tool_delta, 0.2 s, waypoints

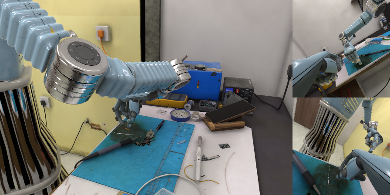R -71 352 627, -5 99 -10, -82 2 58, 0, tips 17 74 126, 17 105 127, 7 69 81, -9 63 72, -20 61 63. L -167 264 783, 10 97 -22, -91 18 37, 0, tips 34 -119 85, 32 -167 127, 6 -62 69, -9 -58 63, -21 -57 57. Camera 378, 0 39 92, 100 1 0

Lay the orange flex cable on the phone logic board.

R499500507500500500500t499501500i500500500m501500500r500499499l501500500 L500500500t500500500i500500500m500500500r500500500l501500500
